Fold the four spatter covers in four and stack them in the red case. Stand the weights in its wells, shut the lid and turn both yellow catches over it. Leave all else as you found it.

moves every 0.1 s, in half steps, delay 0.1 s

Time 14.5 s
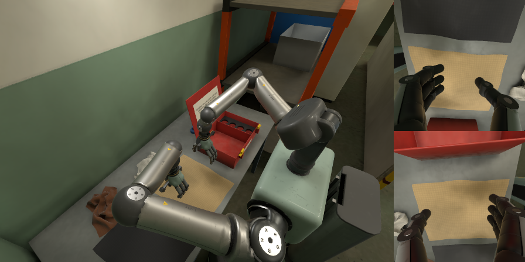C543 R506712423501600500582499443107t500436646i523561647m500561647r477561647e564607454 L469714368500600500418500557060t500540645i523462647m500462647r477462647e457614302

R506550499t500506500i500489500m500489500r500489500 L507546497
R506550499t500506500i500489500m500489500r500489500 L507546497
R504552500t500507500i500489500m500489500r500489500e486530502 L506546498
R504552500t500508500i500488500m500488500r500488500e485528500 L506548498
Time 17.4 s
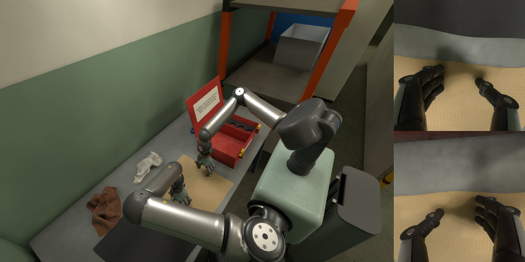C543 R507748424500600500583500444060t500461645i523538646m500538646r477538647e556630456 L471748368500600500418500557060t500540645i523462646m500462647r477462647e455634310

L502504499i500499500
Lm500499500r500499500
hold
Li500499501
hold
Rt500499500
L502504499500500500500
R502504499500500500500i500500501 L502504499499500498500m500499500r500499500
hold
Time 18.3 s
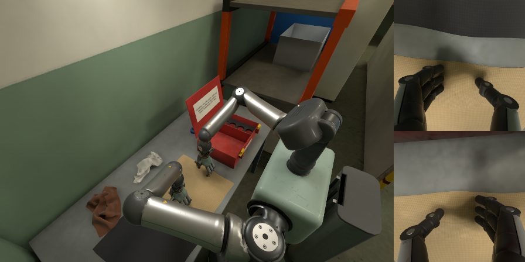C543 R507748424500600500583500444060t500460645i523538646m500538646r477538647e556630456 L471748368501600499418501557060t500540645i523462646m500462646r477462647e455634310

R502506499 Li500499501
hold
hold
Li500498500
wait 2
R504504498t500503500i500496500m500497500r500497500 Lt500496500i500504500m500503500r500503500
Rt500505500i500495500m500495500r500495500 L502506499t500495500i500505500m500505500r500505500
